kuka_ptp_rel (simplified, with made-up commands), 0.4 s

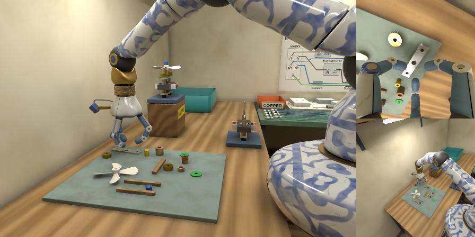R joints 2 54 -8 71 8 55 79, 637 -69 32, 0 0 -100, 0 -100 0, 40, tips 0 -28 133, 24 14 132, -24 14 133. Torso joints 491. Base. Camera 211 558 290, 37 -90 -24, -92 -38 -1

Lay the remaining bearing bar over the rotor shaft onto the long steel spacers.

PTP_REL {A1 0.00, A2 0.81, A3 0.03, A4 -0.53, A5 0.08, A6 -0.26, A7 0.02}
